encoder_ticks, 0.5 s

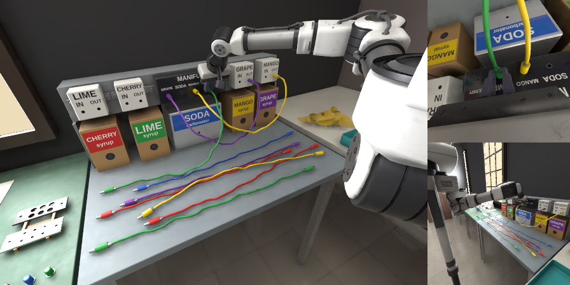R joints 55 104 -90 97 75 -61 51, 903 -55 262, 63 -1 -78, 2 100 -1, 14. Torso joints 650. Base. Camera 183 253 499, 77 -34 -54, -43 -90 -5
2673,3234,1022,3149,2897,1355,2625,14,650,0,0,2048

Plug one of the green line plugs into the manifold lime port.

2676,3233,1023,3154,2889,1359,2631,28,650,0,0,2048
